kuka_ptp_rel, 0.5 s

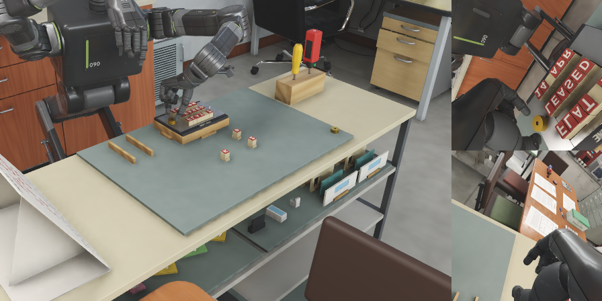R joints 140 23 -87 72 88 -92 49, 609 -103 323, 0 0 -100, 100 1 0, 21, tips 15 22 124, 15 72 126, 6 43 74, -10 40 66, -22 39 60. L joints 120 22 -103 73 145 -95 -131, 503 51 83, 3 -33 -94, 100 9 0, 17, tips 16 -24 125, 15 -69 125, 7 -43 67, -10 -42 59, -22 -40 54. Torso joints 125. Base. Camera 1717 -582 793, -71 48 -52, 54 84 4

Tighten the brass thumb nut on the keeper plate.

R: PTP_REL {A1 -0.07, A2 -0.02, A3 -0.03, A4 -0.09, A5 -0.01, A6 0.06, A7 -0.06}
R: GRIP(21.7)
L: PTP_REL {A1 12.56, A2 14.53, A3 -11.02, A4 29.80, A5 -12.91, A6 47.07, A7 57.49}
L: GRIP(17.9)
L: SET_middle({middle_x -1.0, middle_y 0.3, middle_z 5.0})
L: SET_ring({ring_x 0.1, ring_y 0.4, ring_z 5.2})
L: SET_little({little_x 0.1, little_y 0.6, little_z 3.1})
